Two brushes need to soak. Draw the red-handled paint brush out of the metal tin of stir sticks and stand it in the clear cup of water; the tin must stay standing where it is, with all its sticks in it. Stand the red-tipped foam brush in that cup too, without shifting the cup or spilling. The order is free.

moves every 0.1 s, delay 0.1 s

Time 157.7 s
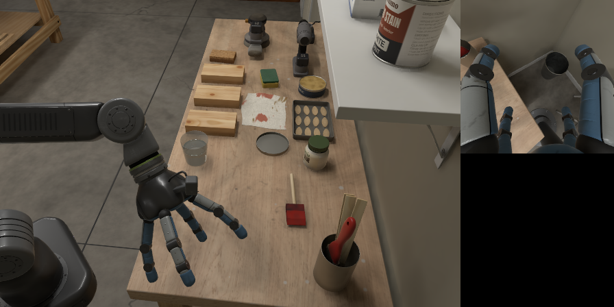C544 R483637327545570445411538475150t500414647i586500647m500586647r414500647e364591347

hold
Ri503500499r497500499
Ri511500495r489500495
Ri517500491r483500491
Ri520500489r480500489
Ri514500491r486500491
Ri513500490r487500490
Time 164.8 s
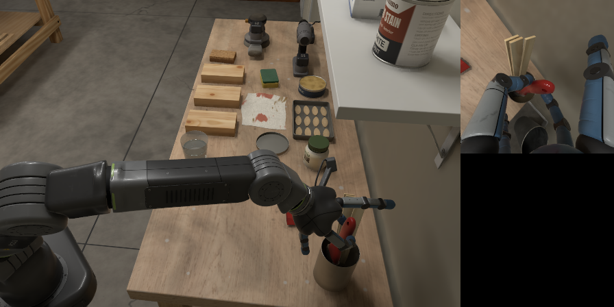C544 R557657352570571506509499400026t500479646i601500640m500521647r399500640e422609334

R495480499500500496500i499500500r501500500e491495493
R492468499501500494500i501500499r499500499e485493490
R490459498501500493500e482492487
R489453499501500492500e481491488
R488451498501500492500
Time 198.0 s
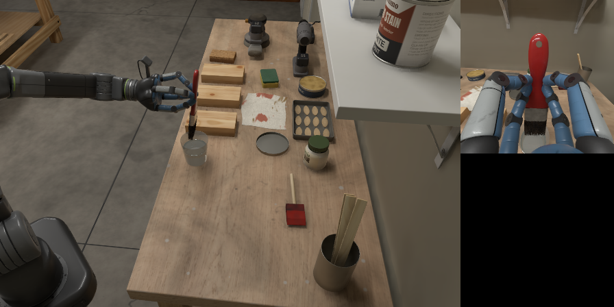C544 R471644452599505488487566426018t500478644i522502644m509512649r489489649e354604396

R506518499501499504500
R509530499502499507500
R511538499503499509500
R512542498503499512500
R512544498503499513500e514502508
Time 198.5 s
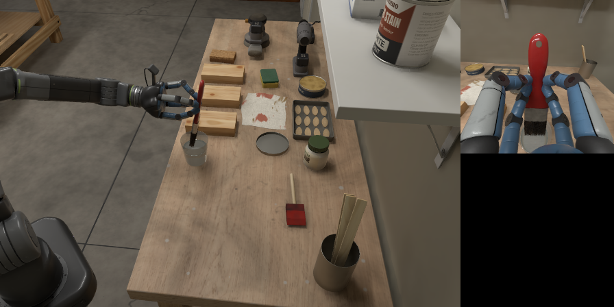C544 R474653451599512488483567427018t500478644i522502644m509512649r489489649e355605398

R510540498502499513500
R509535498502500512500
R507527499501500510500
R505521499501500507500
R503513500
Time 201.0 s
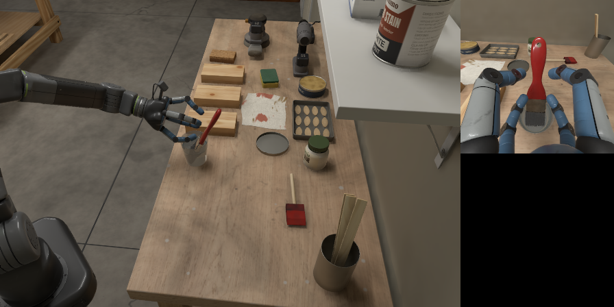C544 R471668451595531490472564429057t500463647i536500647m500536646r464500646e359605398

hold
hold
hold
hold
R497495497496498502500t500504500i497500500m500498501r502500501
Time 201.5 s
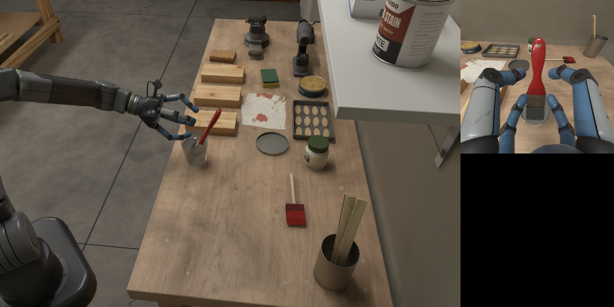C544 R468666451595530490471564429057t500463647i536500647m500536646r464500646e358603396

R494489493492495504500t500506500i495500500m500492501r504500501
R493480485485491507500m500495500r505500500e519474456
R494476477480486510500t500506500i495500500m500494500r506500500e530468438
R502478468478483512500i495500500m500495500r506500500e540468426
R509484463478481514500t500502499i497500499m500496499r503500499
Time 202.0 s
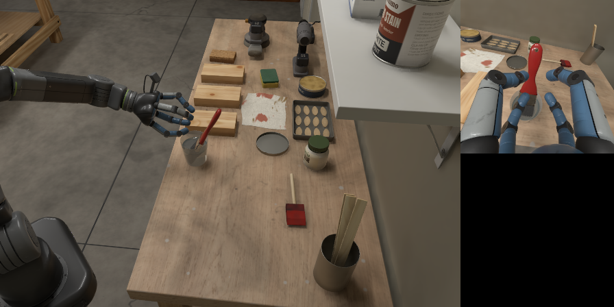C544 R467662448593535493474553420045t500470647i532500647m500531647r468500647e362597386

R520493458479480515500t500507498i491500497m500490497r509500497
R530499455480478516500t500502499i498500499m500497499r503500499e565493413
R542505455480477516500t500500501i499500501m500501501r500500501
R552509458480475516500i502500502
R558513465481476516500t500498501m500503501r498500501
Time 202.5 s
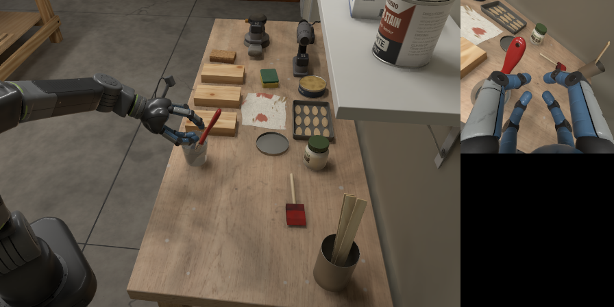C544 R474659433585553505491524403034t500475646i526500645m500524646r475500646e384591353

R560515472482477515500
R562516479483478514500
R565518483484478513500
R569521486484478513500
R570525487483478513500
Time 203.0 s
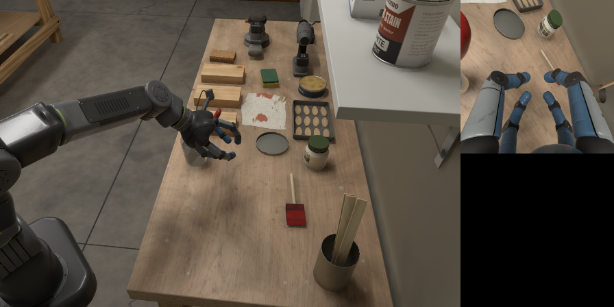C544 R499665422567572514522499402038t500473647i527500647m500527647r473500647e402596342

R570528489483479514500
R567530490484480514500
R564533490484481515500
R559537490485483516500
R553540491485485516500
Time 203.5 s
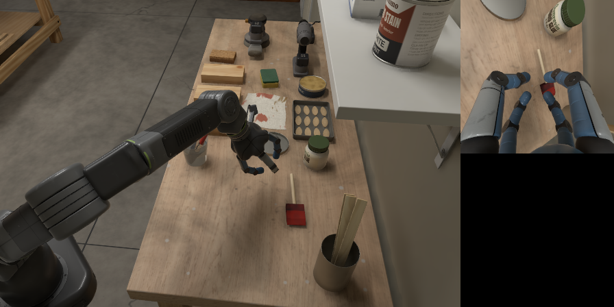C544 R525676417548587513549486414038t500473647i527500647m500527647r473500647e432616340

R544542492487488516500
R536540493488491515500
R525534495491494512500
R517525496493496509500
R509515498
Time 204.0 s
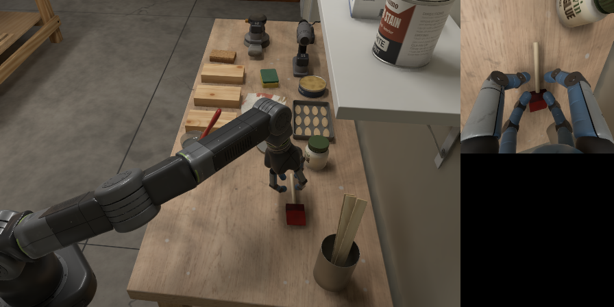C544 R540691415527596504564485424038t500473647i527500647m500527647r473500647e448638358

hold
hold
hold
hold
R501506499499500502500
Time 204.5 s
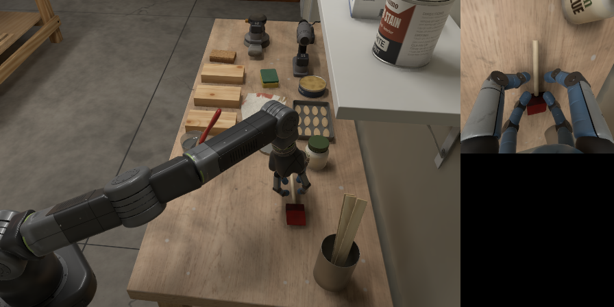C544 R541694414524597501565485426038t500473647i527500647m500527647r473500647e450643364

R503513499498500503500
R504519500498500505500
R504519500498500505500
R503514500
hold
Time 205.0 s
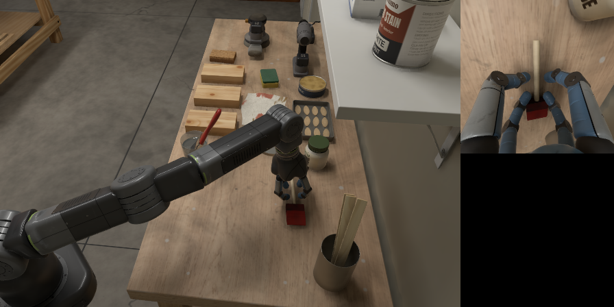C544 R542698414520598500566486426038t500473647i527500647m500527647r473500647e450648369

hold
hold
hold
Rt500506500i495500500m500495500r505500500
R501501500
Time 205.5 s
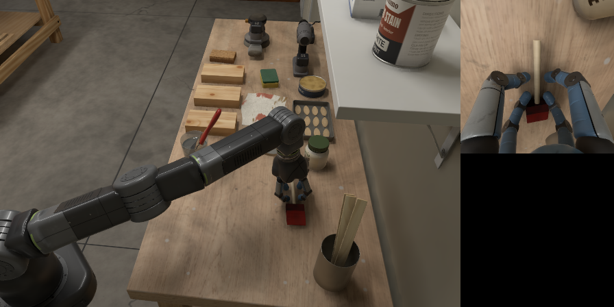C544 R543700414519598499566487426038t500473647i527500647m500527647r473500647e450651372

R501502500i494500500m500495500r505500500
Rt500506500i494500500m500494500r506500500
R500502500t500505500i494500500m500495500r505500500
Rt500505500i494500500m500494500r505500500
R500502500t500505500i494500500m500494500r506500500
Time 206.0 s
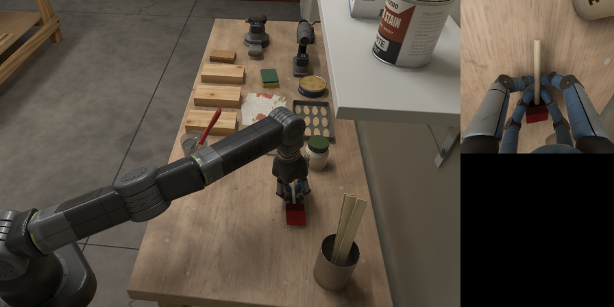C544 R543701414519598499566487426021t500483647i519500647m500519647r481500647e450651372

R500502500t500505500i494500500m500494500r505500500
Rt500499500i499500499m500499499r506500500
Rt500503498i493500496m500494497r505500497
Rt500508495i486499492m499487492r511500493
Rt500513493i481499489m499481490r516501490
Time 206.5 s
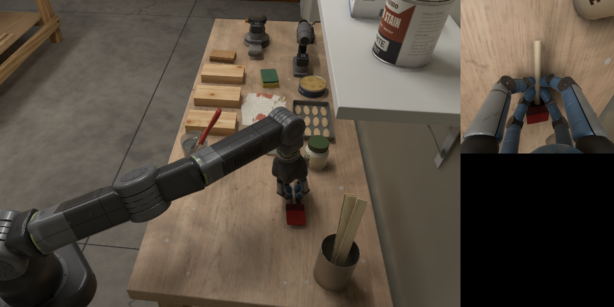C544 R543701414519598499566487426015t500485647i516501647m501516647r486499647e451651372

Ri484497492m498484492r514502492
Rt500508496i487496493m497488494r511504494
Rt500503498i493498497m498494497r505502497
Rt500499500i500500499m500501500r499500500
Rt500498500i501500500
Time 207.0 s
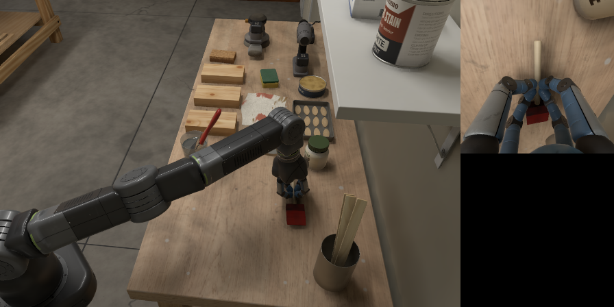C544 R543701414519598499566487426007t500489644i512502645m502512645r489498644e451651372

Rt500498500i502500500m500502500r498500500
Rt500497500i503500500m499503500r497500500
Rt500497500i503500500m499504500r496500500
Rt500493502i507499501m498507501r493501502
Rt500492502i509498501m498509501r493502502
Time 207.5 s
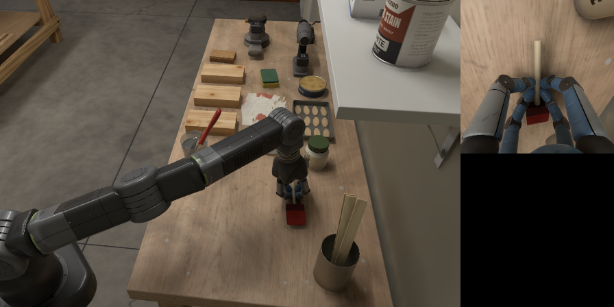C544 R543701414519598499566487426014t500485644i515503645m502515645r486498644e451651372

Rt500492502i506498501m498506501
Rt500492502m499503501r495502501
R498500501500500501500t500493502r496501501
R494499502500500502500t500494502r496501501
R487499505500500505500t500496502i500499500m500499500r499500501
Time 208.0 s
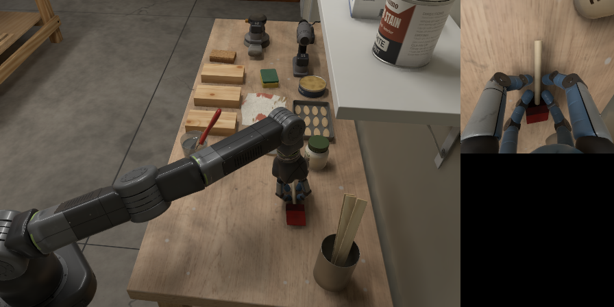C544 R543701414519598499566487426029t500478646i522501646m500522646r479500646e451651372

R479500507500500508500t500503499i494499498m500493497r507500498
R473501509501500510500t500509496i488500494m500487494r514500494
R468501510501499511500t500512495i484500493m500485493r517500492
R470501509501500511500t500504499i496500499m500496499r504500498
R474502508500500510500i501500501m499500501r500501500
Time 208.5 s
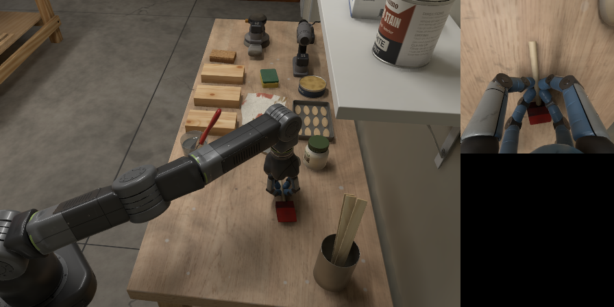C544 R534701417508600500567494426012t500485643i512501642m502513643r487498643e450649371

R482503506500500507500t500497502i504499502m498503502r498502501
Rt500496502i504499502m498504502r496501502
R495502501i505499502m499505501r496501502
R498501500t500497501m499504501r496501502
Rt500497501i506499502m499506502r493501502
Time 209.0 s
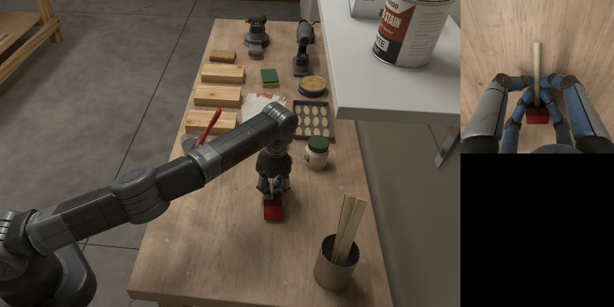C544 R528702418501600500567500426021t500481646i517501645m501518645r484499645e450649370

hold
Rt500497501m500503501r496500501
Rt500501501i499500501m500498501r502500501
R500501500t500504500i496500500m500496500r504500500
R500502500i495500500
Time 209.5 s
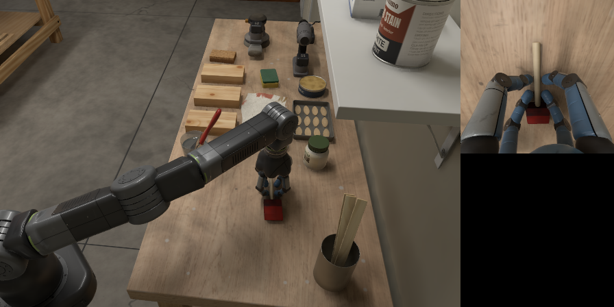C544 R527701418500600500567500426026t500479647i522500647m500521647r479500647e450648369

Rt500505500i495500500m500495500r505500500
R500503500t500504500i495500500m500495500r505500500
Rt500499500i499500500m500495500
R500504500t500504498i493500497m500493497r506500497
Rt500513493i481500489m500481489r518501489
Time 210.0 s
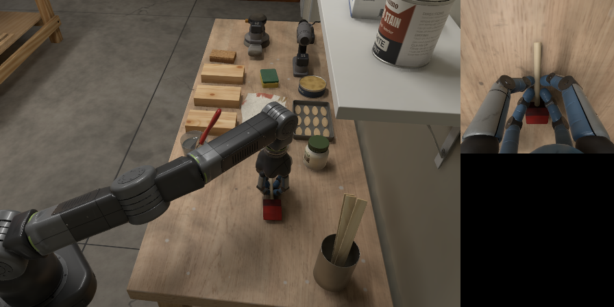C544 R527701418501600500567499426018t500483647i517500647m500517647r484499647e450648369

Rt500522488i471500481m499472481r528501481
Rt500521487i471498480m498472480r528502481
Ri475494483m495474482r520505487
Rr519506487
Ri476493484m494475483r519507487
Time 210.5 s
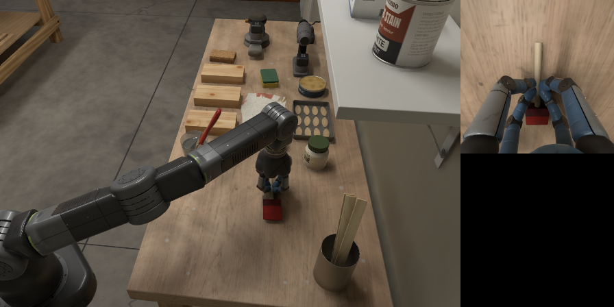C544 R527702419501600500568500426008t500487645i511503643m503511643r491496642e451648369

Ri476492484
hold
R500500499i476491484r519509487
R500497499
R498491499
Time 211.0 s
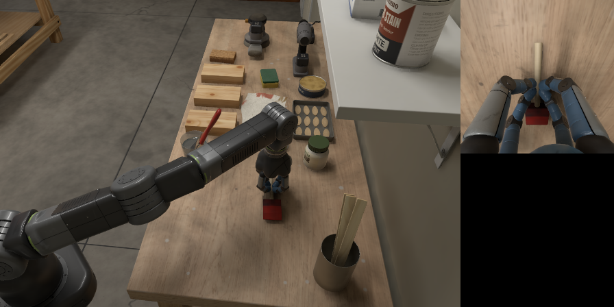C544 R527702419501600500568500426008t500488644i511503643m503511643r491496643e451648369

R497484498t501517489i478489485m493478485r518510488
R495481498t501513492i484488490m493483490r513512492
R495482498t501509495i489487494m493488494r507513496
R496487499t501505497i495490497m493494497r503510498
Rt501502499i499493499m494499499r499507500
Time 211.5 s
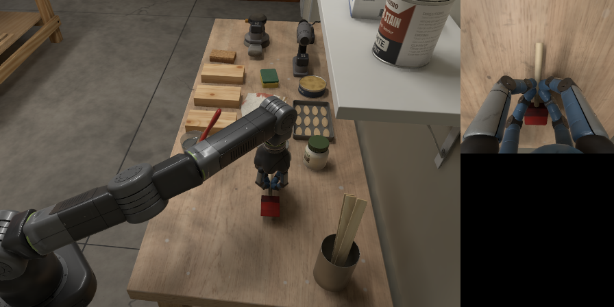C544 R526697418501600500567500426007t500488644i511503644m502511644r490497643e450646368

Rt501502499i497493498m493497498r501507499
Rt501502499i495492497m493495497r503507498
Rt501503498i493492496m493493496r505507497
Ri491499496m499492496r508501496
R500499500t500504498i490499495m499491495r509501495
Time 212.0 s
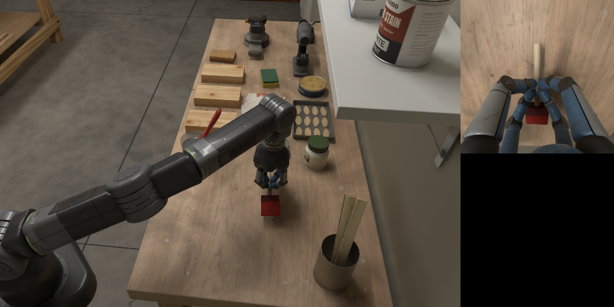C544 R526695418501600500567500426009t500488644i513501645m501513644r487499645e450645368

R500492500t500505497i489499494m499489494r510501494
R499483500501501500500t500506497i488498493m499489494r511502494
R493472502503504497500t500507497i488498493m498488494r512503494
R487465503505507493500t500507496i487498492m498487493r513503493
R479460505508511489500t500508496i485498491m498486492r514503492
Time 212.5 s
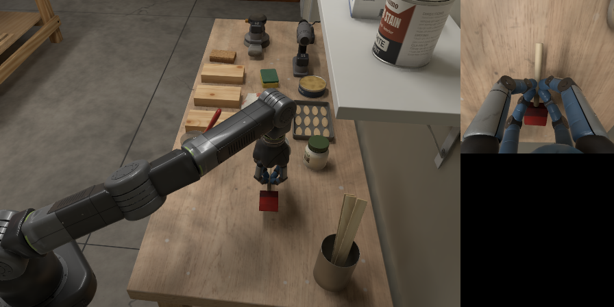C544 R525690418502600501566500425007t500489644i512503644m502512644r489497644e449643368

R472459507510514486500t500509495m498485491r515503491
R467458508512516485500i483497490m498484490r516503490
R463456509514518483500t500510494i482497489m498483489r517503489
R460454510515520482500
R458454512516521480500t500511493i481497487m498481488r519504488
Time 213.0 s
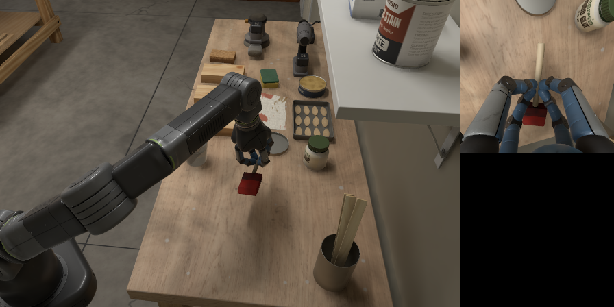C544 R515673421523596513550500413006t500489643i511503644m502511644r489496644e440625348

R457456514516522480500t500512493i480497486m498480487r520504487
R457459517515521479500i478497485m498479486r521504486
R458461519515521479500t500513492m498478485r522504485e433454500
R459465522514521479500t500514492i477496484m498477485
R460469525514522479500t500514491i476496483m498476484r523504484
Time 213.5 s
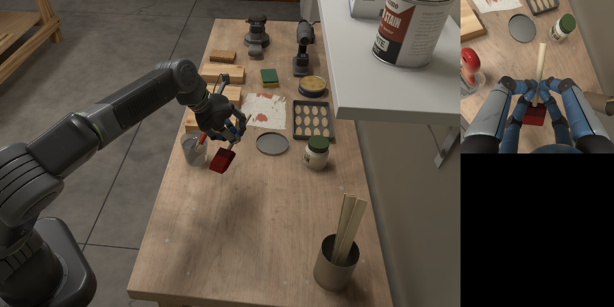C544 R499655427554582521524509403005t500490643i511504644m502511644r489496644e417604338

R461474529513522479500t500515491i475496482m498475483r524504483
R462479532513522479500
R463484533513521478500
R464489533514521477500
R465494532515520477500
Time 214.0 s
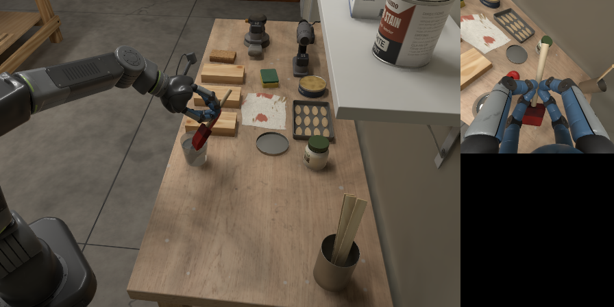C544 R487646437577562515502521402005t500490643i511504644m501511644r489496644e389591352

R466499529516519476500
R467504525517517476500
R468510521518515475500
R469514517519512475500
R470518514519511475500
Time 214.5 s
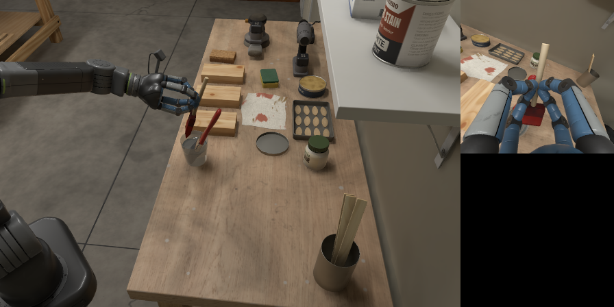C544 R473645448596529502488546412004t500490643i511504644m501511644r489496644e361594377

R473520511519509476500
R476520509517508478500
R482517506514506482500
R487512504510504487500
R492507502
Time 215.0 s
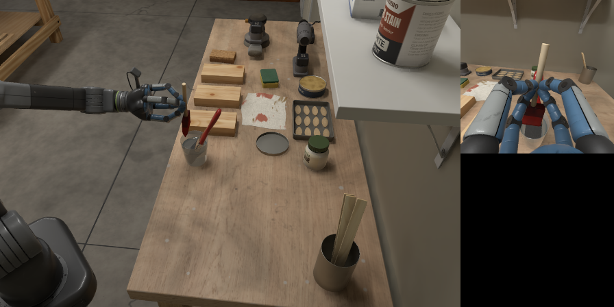C544 R464650452600501495495566425004t500490643i511504644m501511644r489496644e340612398

hold
R498501501501501499500
R500500500
hold
hold
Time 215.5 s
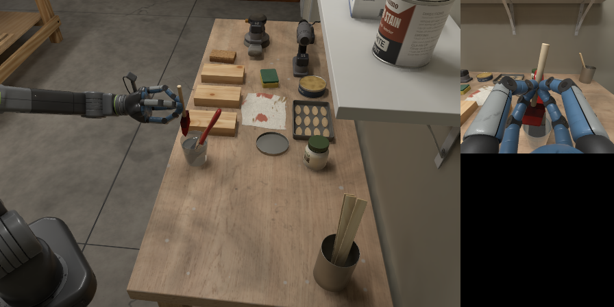C544 R462652452600495492498570428004t500490643i511504644m501511644r489496644e337617402

R500500500
hold
R500500500497501500500
R500501501495501499500
R500501501491502499500
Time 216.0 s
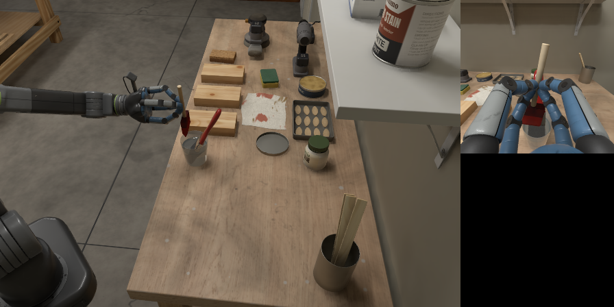C544 R462652452600495492498569428004t500490643i511504644m501511644r489496644e337617402

R500503501488503498500
R500511500488503496500
R499520500490503494500
R498527501494502493500
R498529501497501494500
